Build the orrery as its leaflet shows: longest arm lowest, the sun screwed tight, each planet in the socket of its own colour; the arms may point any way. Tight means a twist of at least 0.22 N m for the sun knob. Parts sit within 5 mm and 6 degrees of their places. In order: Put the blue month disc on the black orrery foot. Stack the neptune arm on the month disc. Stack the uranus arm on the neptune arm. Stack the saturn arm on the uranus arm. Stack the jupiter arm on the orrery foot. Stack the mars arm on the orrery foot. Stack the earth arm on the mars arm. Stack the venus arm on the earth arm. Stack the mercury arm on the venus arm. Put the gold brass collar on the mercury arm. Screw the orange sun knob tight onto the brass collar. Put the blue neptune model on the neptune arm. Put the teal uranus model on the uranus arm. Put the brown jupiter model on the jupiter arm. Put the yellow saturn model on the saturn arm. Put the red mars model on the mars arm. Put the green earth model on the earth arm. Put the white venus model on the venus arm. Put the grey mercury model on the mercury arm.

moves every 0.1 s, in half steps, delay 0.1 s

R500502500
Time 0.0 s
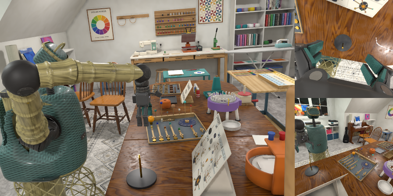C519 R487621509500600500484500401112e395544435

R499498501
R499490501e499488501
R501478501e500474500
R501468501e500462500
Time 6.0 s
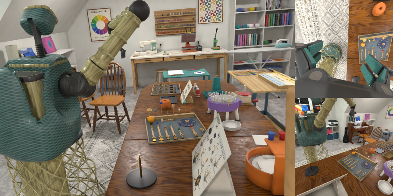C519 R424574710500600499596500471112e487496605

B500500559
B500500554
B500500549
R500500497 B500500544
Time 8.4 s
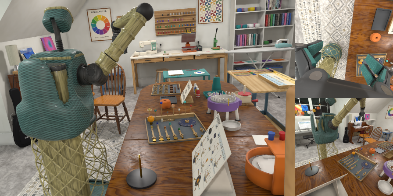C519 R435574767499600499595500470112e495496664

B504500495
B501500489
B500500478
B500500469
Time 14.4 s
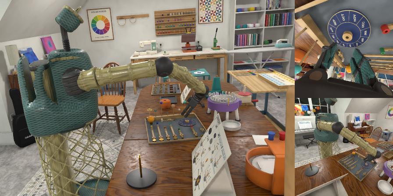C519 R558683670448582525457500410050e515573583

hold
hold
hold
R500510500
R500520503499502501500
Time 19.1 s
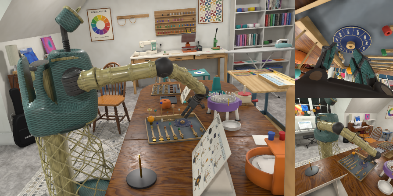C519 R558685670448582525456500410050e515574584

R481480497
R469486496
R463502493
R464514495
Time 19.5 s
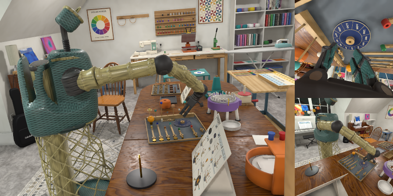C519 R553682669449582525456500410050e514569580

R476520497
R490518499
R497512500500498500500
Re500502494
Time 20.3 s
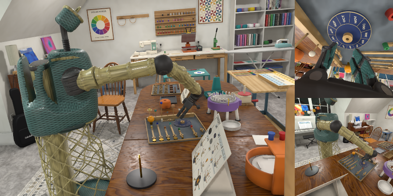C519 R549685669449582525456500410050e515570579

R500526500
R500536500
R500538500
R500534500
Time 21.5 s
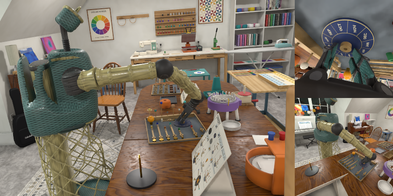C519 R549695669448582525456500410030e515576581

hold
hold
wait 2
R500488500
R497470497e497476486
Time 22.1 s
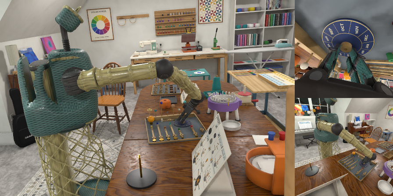C519 R549694668448582525456500410029e515575581

R492452485e494462471
R483442468500496500500e490446458
R474448446500494500500e486444441
R461464424500490500500e483450427
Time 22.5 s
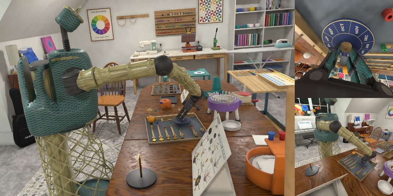C519 R547683664449582524458501409029e513566572

R455476410499488501500e478456420
R452478404499488501500e475460418
R449480402499488501500
R450480400499488501500
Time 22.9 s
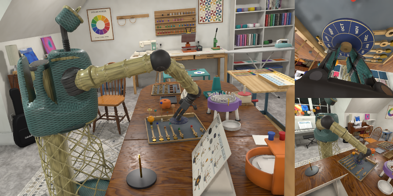C519 R537678644447582521465501406029e508557554

R449480402499488501500
R450480400499486501500e462472417
R452480402499486501500
R452482402499488501500
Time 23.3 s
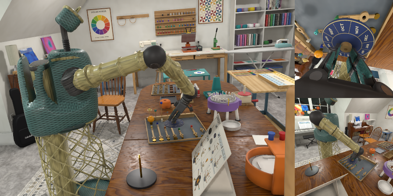C519 R527673623446583516473501404029e500550536

R449482402499488501500e453476421
R449480402499488501500e447482416
R450480400499488501500e444486419
R450480400497486503500e441486422
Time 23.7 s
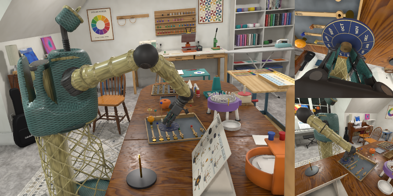C519 R515668599445583511482501402029e488546518

R450480403497486503500
R450480403499488501500
R450480403499488501500e426498418
R450480400499486501500e421504420
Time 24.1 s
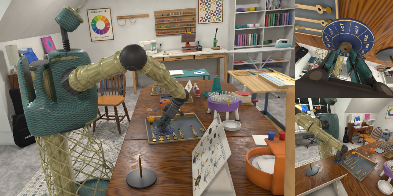C519 R505664580444582507490501401029e473545500

R450482400499486501500e416512420
R452482404496488502500e413520420
R457482414496490502500
R463484425499490501500
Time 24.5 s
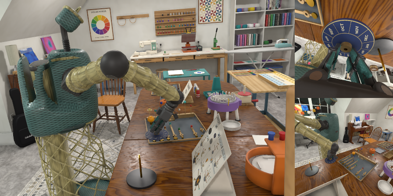C519 R495659559444583502499501400029e454550482

R466488434497490503500e430534447
R472490445497492503500e437552450
R478492456499494501500e444548460
R480494460497494500500e459522476
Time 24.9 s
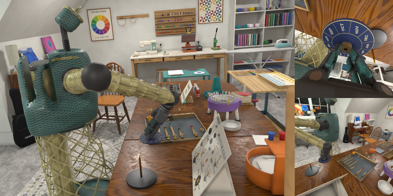C519 R489656546443582499504501400029e440561471

R480494463496494502500e470478491
R478492461499494501500e484430512
R477494460499494501500e492380533
R478496461e502374545
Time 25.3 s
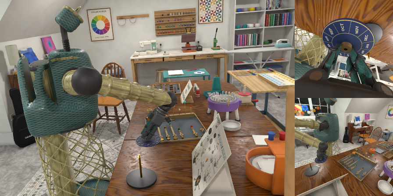C519 R484655537443582496509501400029e436548473

R486506477499498499500e506420535
R495512493e508462521
R499510499500498500500
hold
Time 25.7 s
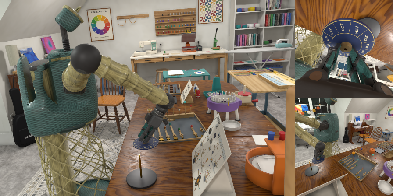C519 R482656533443582494510500401029e437538478

hold
hold
hold
hold
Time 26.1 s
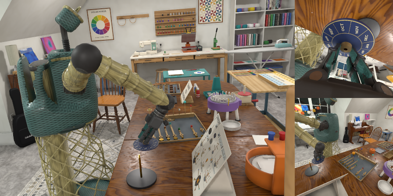C519 R482657532443582494510500401029e437538478

hold
hold
R500500500
hold
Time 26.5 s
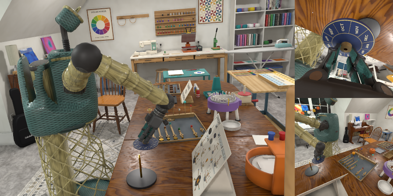C519 R482656532443582494511500401029e437538478

hold
R499500504
hold
R497502497
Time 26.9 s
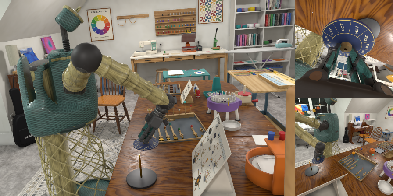C519 R482656533443582494511500401029e437537478

R492502485e498466517
R486502468e500434535
R478502442e499406551
R468500422e498398561
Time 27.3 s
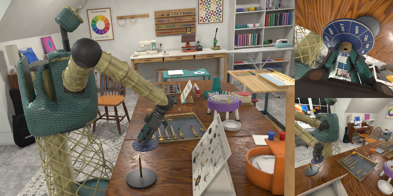C519 R479657525443582494510501401029e438526484

R468500419e501410564
R473502432e507434555
R485506457e512460541
R495508479e512478525
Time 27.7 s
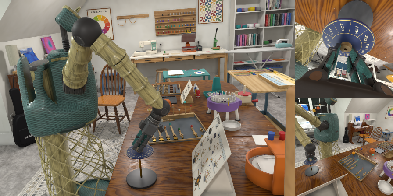C519 R473657510443582495510501401029e439512495

hold
hold
hold
hold
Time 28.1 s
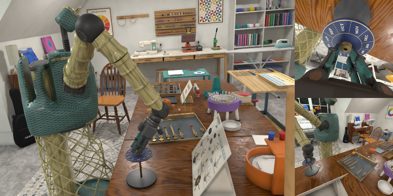C519 R473658510443582494511500401029e440511496

hold
hold
hold
hold
hold
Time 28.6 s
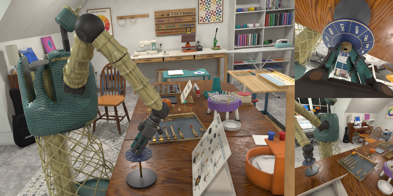C519 R473658510443582494511500401029e440511496

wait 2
R499502501
R501506501e509494511
R503512503e521492519
R503516503e524494522
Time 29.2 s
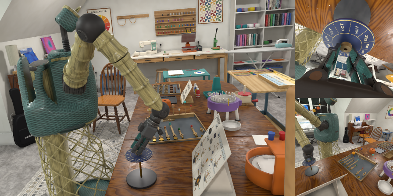C519 R473659510443582494510500401029e443511498

R501520501e523496519
R499520501e523498519
R499522501e525498520
R500530500e532502524
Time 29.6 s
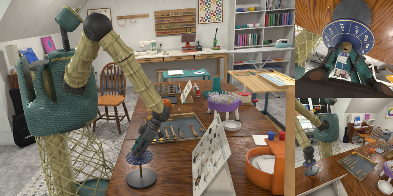C519 R473663510443582494510500401029e449511502

R500540500e533514514
R501552501e531530499
R501562501e529540489
R500566503e531546487
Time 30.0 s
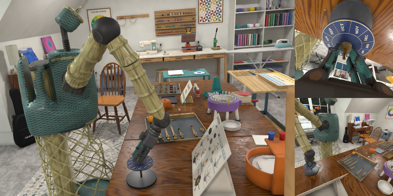C519 R473676510443582494510500401029e457518502

R500566503e528546487
R501564501e526546489
R501560501e524544489
R500544503e515530492
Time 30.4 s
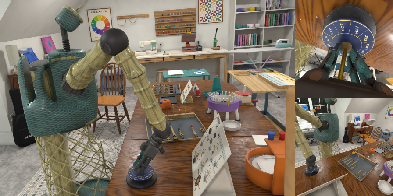C519 R473688510443582494511500401029e464529500

R500528503
R500518503
R501512501500500500515
R501508501
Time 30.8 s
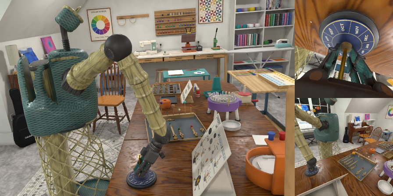C519 R473692510443582494510500401029e466533499

hold
hold
hold
hold
R500490500
